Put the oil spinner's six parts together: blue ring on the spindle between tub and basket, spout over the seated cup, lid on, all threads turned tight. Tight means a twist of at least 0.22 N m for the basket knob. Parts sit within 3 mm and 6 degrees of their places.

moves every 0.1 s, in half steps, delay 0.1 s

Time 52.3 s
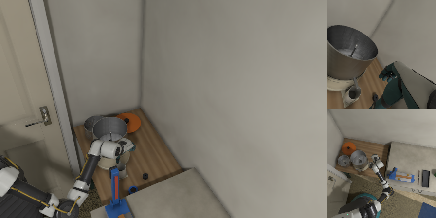C542 R470791479506599514545485588072t515484622i521571625m504571626r487575621l472576609e417772386

R541602467493540505500
R537602466493540505500
R537600466493538505500
R537600463493538505500
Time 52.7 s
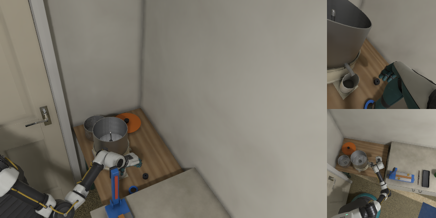C542 R479812471504600508568491573072t515484622i521571625m504571626r487575621l472576609e411779388

R532598462493538502500
R528590464493534502500
R523576470494528500500
R517552477496520499500
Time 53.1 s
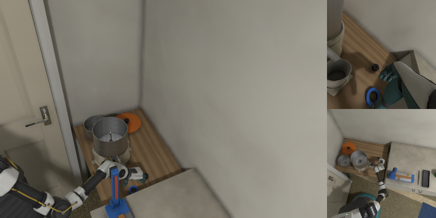C542 R486832463502600503584497554072t515484622i521571625m504571626r487575621l472576609e406783393

R509534484497514500500
R504514493
R500502497
hold
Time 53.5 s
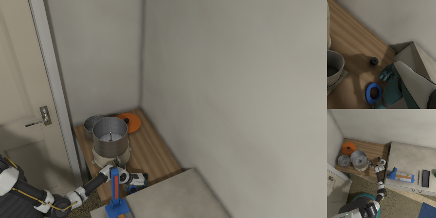C542 R488839461502600501588498547072t515484622i521571625m504571626r487575621l472576609e404784397

hold
R497498500
R497502500498502499500
R496504499
R496506499
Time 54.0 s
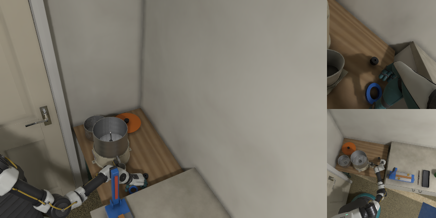C542 R488840461503600500589498546072t515484622i521571625m504571626r487575621l472576609e404784397

R497508497501500498500
R496510499
R496510499
R497508500
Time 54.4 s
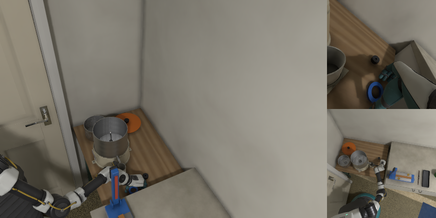C542 R488842460503600501589497546072t515484622i521571625m504571626r487575621l472576609e403785397

R500508500
R500508500
R497508500
R497506500
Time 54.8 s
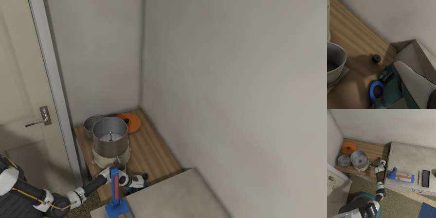C542 R488845460503600501589497546072t515484622i521571625m504571626r487575621l472576609e403785398

R497496500i501500500m499500500
Ri501501500
R498496499i501501500
hold
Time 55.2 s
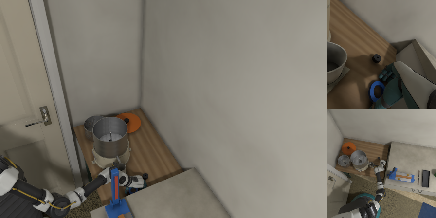C542 R488845461503600501589497546072t515484622i521571625m504571625r487575621l472576609e403785399

Rm501500500
Ri499500500
Rt500508502i499496500m500496500
R496496499t498511503i501496501m499496501
Rt499511502i502491498m500492497
Rt500510501i501491498m500492497
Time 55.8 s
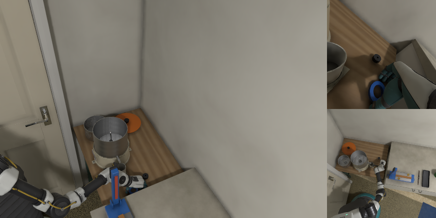C542 R488845460503600501589497546063t514491623i521569626m504568626r487575621l472576609e403785398

Rt500508501i500491498m500492497
Rt500510500i499492497m500492496
Rt500512500i499492497m501492496
Rt500513500
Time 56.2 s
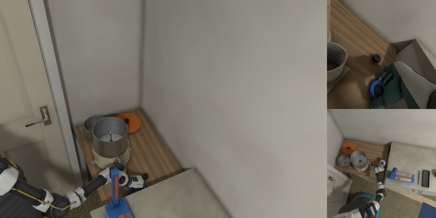C542 R488845460503600501589497546048t514497624i522560624m504560622r487575621l472576609e403785398

hold
hold
R499488502
R499476502
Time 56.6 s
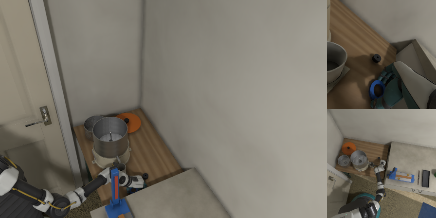C542 R488845460503600501589497546046t514498624i522560623m504560622r487575621l472576609e403785398

R498456506500500500500
R494440513500500503500
R492422528502498504500
R489408541502496504500
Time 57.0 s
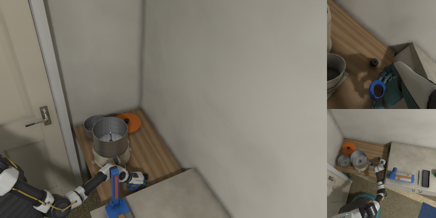C542 R487836462502600501589498546046t514498624i522560623m504560622r487575621l472576609e404784397

R486400551500496503500
R483398557500494503500
R482398558500492503500
R481396557499492502500
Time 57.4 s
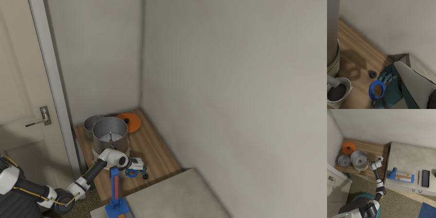C542 R485816473500600502587499549046t514498624i522560623m504560622r487575621l472576609e407782402

R477396554500492500500
R475396555500492500500
R473396550500492500500
R470396551500492500500
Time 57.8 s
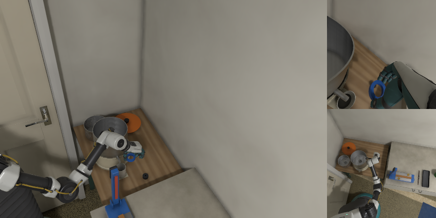C542 R481796484499600502584500554046t514498624i522560623m504560622r487575621l472576609e409778414

R463402553500490500500
R456412557500488500500
R444428566500486500500
R435446571500486500500
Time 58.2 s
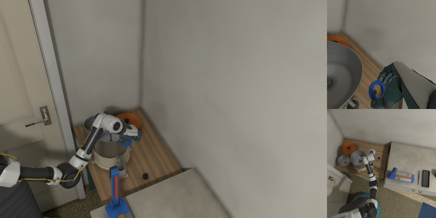C542 R473777496499600502580500560046t514498624i522560623m504560622r487575621l472576609e408772429

R425466576500486500500
R421482577500484500500
R422496573501484498500
R427510567503486500500
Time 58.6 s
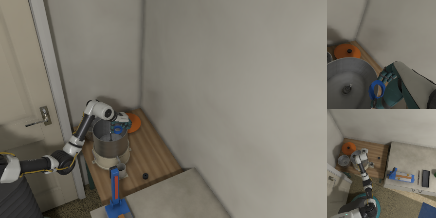C542 R459772511499600501573500568046t514498624i522560623m504560622r487575621l472576609e399768444

R442524553503490500500
R458538538501492498500
R476552519
R489562507
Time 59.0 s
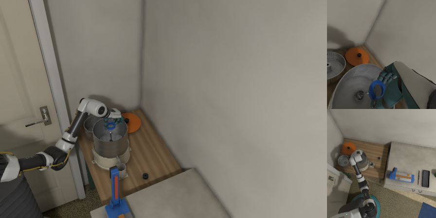C542 R448778522500600502568498573046t514498624i522560623m504560622r487575621l472576609e389769450

R496570499
R497570500
R497570500
R496568499
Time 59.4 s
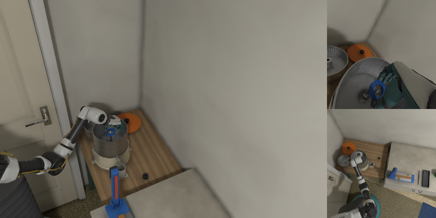C542 R448791522500600502568498574046t514498624i522560623m504560622r487575621l472576609e386774446

R497562497
R498550499
R498536499
R498522499
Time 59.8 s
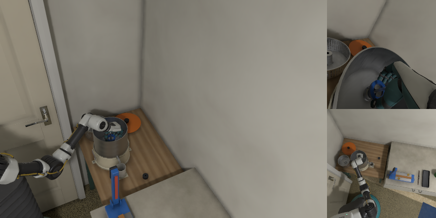C542 R448804522500600502568499574046t514498624i522560623m504560622r487575621l472576609e384778443

hold
R496500499
hold
hold
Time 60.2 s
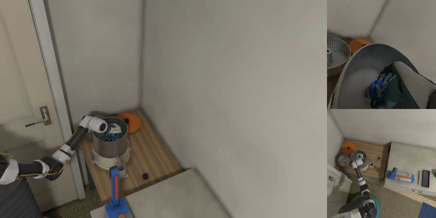C542 R448808522500600503568498573046t514498624i522560623m504560622r487575621l472576609e384779442

R498496499
hold
hold
R498496499
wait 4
R498498499
R496502499
R496506499499498502500
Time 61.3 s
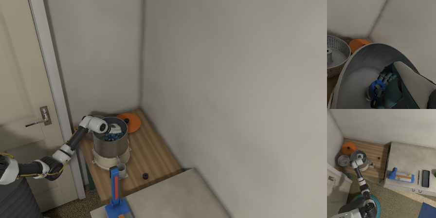C542 R448808522500600503568498573046t514498624i522560623m504560622r487575621l472576609e384779442

R496508499
R497508497
R496510499
R496508499
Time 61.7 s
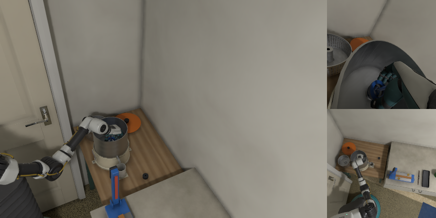C542 R448810522499600502567499574046t514498624i522560623m504560622r487575621l472576609e384779442

R497508500
R498508499
R498508499
R498504499
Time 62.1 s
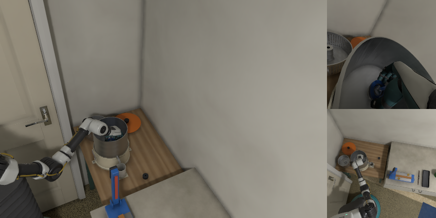C542 R448813522499600502567499574046t514498624i522560623m504560622r487575621l472576609e383779441

R497502500
hold
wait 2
Rt504496501i500504500m500504500l501500500
Rt508495501i499504500m501504500
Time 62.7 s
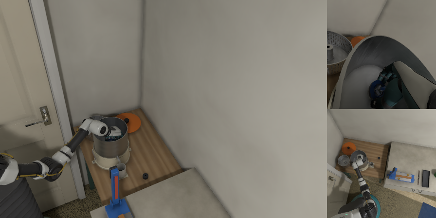C542 R448813522499600502567499574046t514498624i522560623m504560622r487575621l472576609e383779441

Ri498504500
Rt505490497i499504499m501504499
Rt499480492i501504499m500504499
Rt498481492m499504499
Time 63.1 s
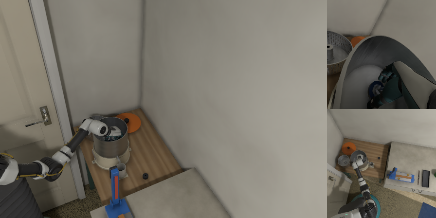C542 R447813522499600502567499574058t522491624i521565623m505564622r487575621l473576609e383779441

Rt497487494i501505500m499505500
Rt496496497i501505500m500505500
Rt499501500i501504500m500505500
Rt501505502
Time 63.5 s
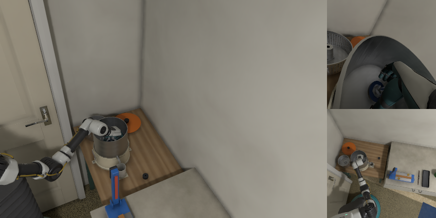C542 R447813522499600502567499574082t520473617i522570622m505569621r487575621l473576609e383779441

Rt505508504
hold
Rt501505503
R498492499t493526505i498513503m499512505r501511500l500512500
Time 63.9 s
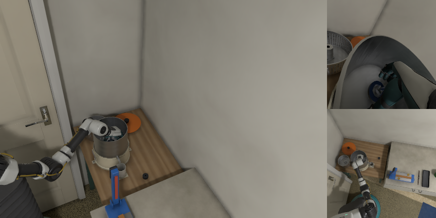C542 R447813522499600502567499574078t522480620i523572622m505573621r487575621l473576609e383779441

R498482499
R498462499503500500500l500508500
R498442499t498499501i499493500m500496500r500492500l500491500
R498424499t500503501m500496499r500493500l500490501
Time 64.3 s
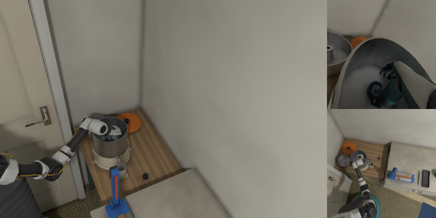C542 R448811522499600502567499574066t516504625i521585625m504585626r488585621l472588609e384779441

R496410499t500513501i500492500m500496499r500503500l500503500
R497402500t500498499i500507500m500505500
R497402500t500499498m500505500
R496404499504498501500t500497499i500503500m500502500
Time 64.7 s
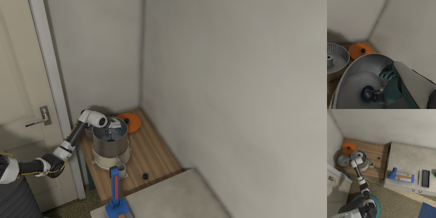C542 R448794522499600503567498574055t515509626i521578626m504581625r488584622l472586610e386776445

R490412499512498505500t500499499i500503500m500501500
R484424500521494510500t500503500i500499500m500499500
R479434500531492513500t500502500i500502500m500501500
R474444499538490514500
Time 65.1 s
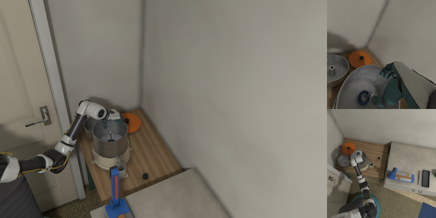C542 R446777522496599511566495575063t515506625i521584626m504584625r488586621l472588609e389772447

R473456498538490514500
R476464501532490512500i500501500
R482474500523492509500
R487484500513496506500
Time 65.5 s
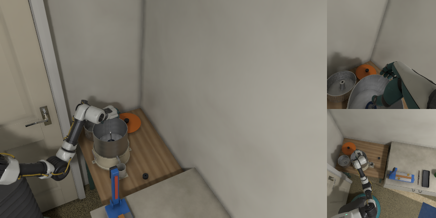C542 R441767523486593534562481576062t515508625i521585626m504585625r488586621l472588609e393776439

R493492499506498502500
hold
hold
B501500501
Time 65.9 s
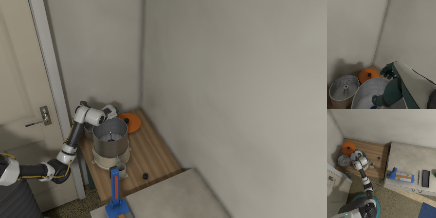C542 R440765524482590540561478577062t515508625i521585626m504585625r488586621l472588609e394777437

B506503511
B515508528
B524512544
R496502515499500502500 B530515553
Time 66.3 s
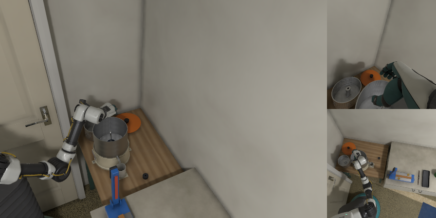C542 R436765530481590540558478579062t515508625i521585626m504585625r488586621l472588609e393777443

B531516555
B525513546
B516508530
hold
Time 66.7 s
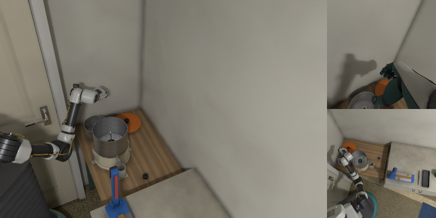C542 R416766565474590535545479587062t515508625i521585626m504585625r488586621l472588609e387777469

hold
hold
hold
hold
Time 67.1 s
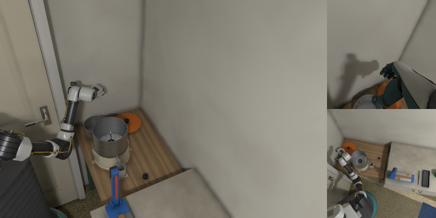C542 R413765564474590536543478587062t515508625i521585626m504585625r488586621l472588609e387777471

hold
hold
hold
hold
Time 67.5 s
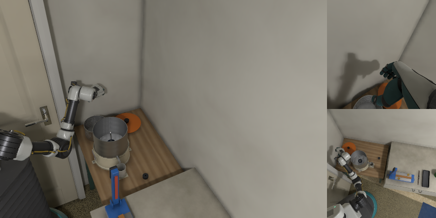C542 R413766567474590535543479588062t515508625i521585626m504585625r488586621l472588609e387777472

hold
R497508500497498497500
R497522503493498496500
R496542505487496494500
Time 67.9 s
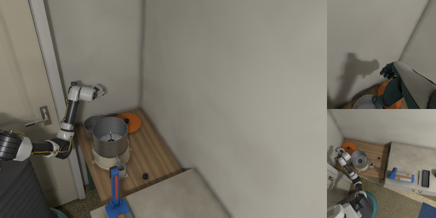C542 R413766566474590534543479588062t515508625i521585626m504585625r488586621l472588609e387777472

R498560506484494491500
R498580506478492489500
R498592506475490486500
R496596505473488485500
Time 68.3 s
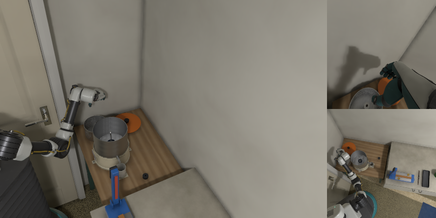C542 R413779567478595523538487591062t515508625i521585626m504585625r488586621l472588609e384777473

R495596503473488485500
R492598501473486485500
R491596498475486486500
R490586497478488486500
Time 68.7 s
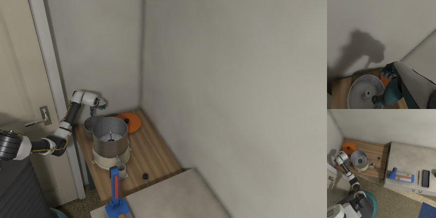C542 R413800567486599502529502596062t515508625i521585626m504585625r488586621l472588609e379777476

R491572495483490486500
R490550497489492488500
R491532495494494492500
R493512496495496496500
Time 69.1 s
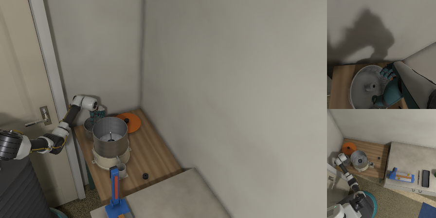C542 R412816566495599488522513597062t515508625i521585626m504585625r488586621l472588609e376776477

R494504498498498499500
hold
R498496499
hold
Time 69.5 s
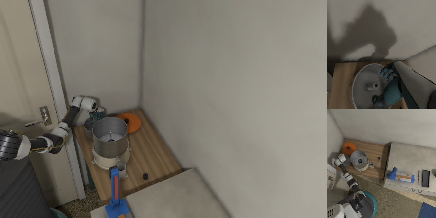C542 R411818566497599486521514597062t515508625i521585626m504585625r488586621l472588609e375776478

hold
R498506499t500505500i500496500m500495501r500495500l500496500
R498518499t500510500
R500532497t500504500i500496500m500495500r500495500l500496500
R501538498t500503500i500495500m500495500r500495500l500497500
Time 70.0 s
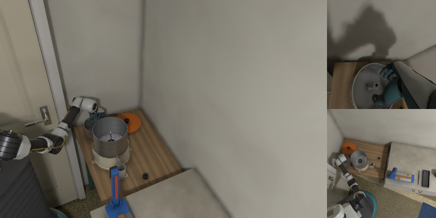C542 R412820565497599486521514597054t515512625i521582626m504581626r488582621l472584610e375776477

R500542497t499503500i500495500l500496500
R498536499t500504499i500498499m500499499
R498524499t500502500i500498500m500499500
R497512500
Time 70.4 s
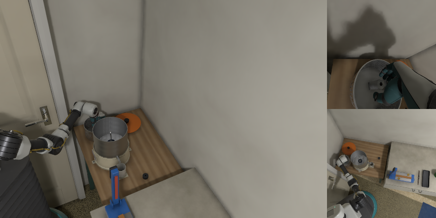C542 R412827565497599486521514597046t515516625i521577626m504577626r488577622l472580610e375777477

R497502500501502498500
hold
hold
Rt500506500i500494500m500493500r500494500l500495500
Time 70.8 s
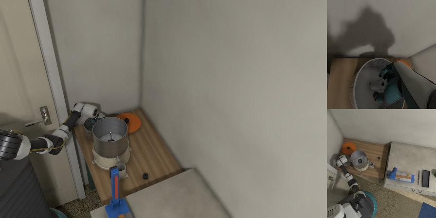C542 R412830566497599487522514597044t515517625i521576626m504576626r488577622l472579610e375777477

Rt500512500i500487500m500487500r500488500l500489500
Rt500512500i500487500m500487500r500488500l500490500
Rt500510500i500493500m500494500r500490500l500489500
Rt500502499i500499499m500499499r500493500l500491500
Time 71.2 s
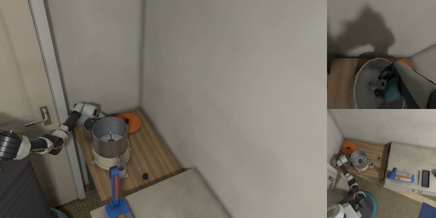C542 R412830566497599487522514597024t515526625i521565626m504565626r488566622l472570610e375777477

Rt501510497i500495498m500498498
R498498499t501518494i500490497m500495498
Rt502523492i500488496m500494497
R498494499t501521493i499488496m501494498
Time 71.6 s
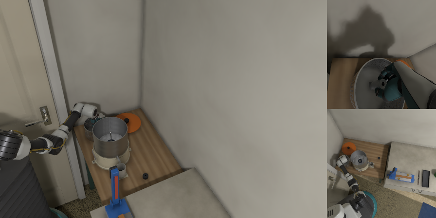C542 R412831566497599487522514597021t516529624i521564625m504564625r488560622l472561610e375777477

R498488499t501518495i499488497m501493498r500498500l500499500
R498476499t500514496i499490497m501494498
R500456500t500516495i499489497m500493498
R503436503500498500500t501518494i499488496m500492497
